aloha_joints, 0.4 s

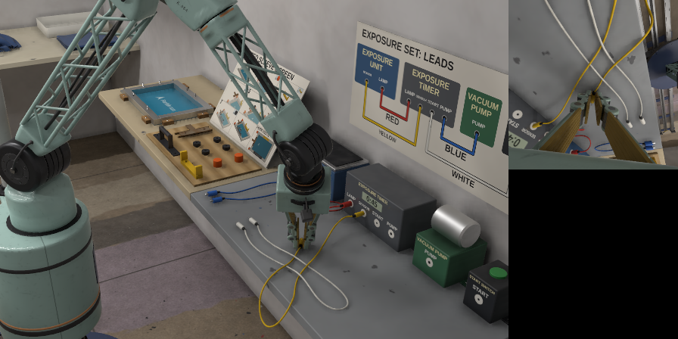R joints 51 35 107 30 49 -129, 563 -461 29, 22 32 -92, -83 56 0, 11. Torso joints 30. Base. Camera -151 -1519 886, 43 78 -46, 88 -48 0
[0.891, 0.608, 1.875, 0.517, 0.850, -2.249, 0.06, 0.030, 0.000, 0.000, 0.000]

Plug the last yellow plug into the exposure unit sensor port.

[0.864, 0.534, 1.891, 0.516, 0.872, -2.132, 0.00, 0.030, 0.000, 0.000, 0.000]
